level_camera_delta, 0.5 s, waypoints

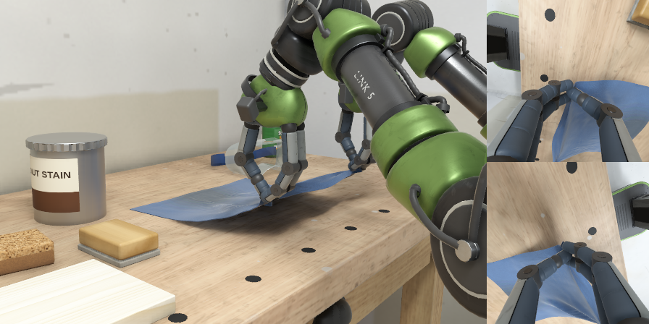R 198 172 888, -1 100 0, 56 1 -83, 0, tips 0 -2 143, 12 0 146, -12 0 145. L 39 172 680, 0 100 0, -85 0 53, 0, tips 0 8 144, 12 -1 145, -12 -2 145. Camera 247, 0 19 98, 100 -2 0

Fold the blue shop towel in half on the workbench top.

R502484499500500499500t500524484i500476485m500480488 L499484500500498500500t500473483i500520487m500521487
